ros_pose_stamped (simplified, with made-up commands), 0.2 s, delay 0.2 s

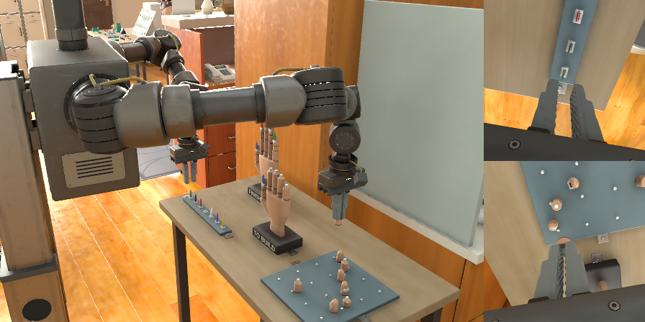R 605 -229 166, 1 0 -100, -99 -13 -1, 5. L 377 289 86, 0 0 -100, -99 -13 0, 15. Base. Camera -26 -1089 749, 36 85 -39, 92 -40 -1
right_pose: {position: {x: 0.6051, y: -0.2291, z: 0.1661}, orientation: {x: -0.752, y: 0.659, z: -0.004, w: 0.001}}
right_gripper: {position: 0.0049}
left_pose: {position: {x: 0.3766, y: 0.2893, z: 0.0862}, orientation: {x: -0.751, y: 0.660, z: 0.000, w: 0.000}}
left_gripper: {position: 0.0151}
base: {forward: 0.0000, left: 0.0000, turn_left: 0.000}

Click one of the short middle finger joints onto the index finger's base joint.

right_pose: {position: {x: 0.5748, y: -0.1450, z: 0.2250}, orientation: {x: -0.752, y: 0.659, z: -0.001, w: -0.001}}
right_gripper: {position: 0.0000}
left_pose: {position: {x: 0.3766, y: 0.2897, z: 0.0861}, orientation: {x: -0.751, y: 0.660, z: -0.001, w: 0.001}}
base: {forward: 0.0001, left: 0.0000, turn_left: 0.000}
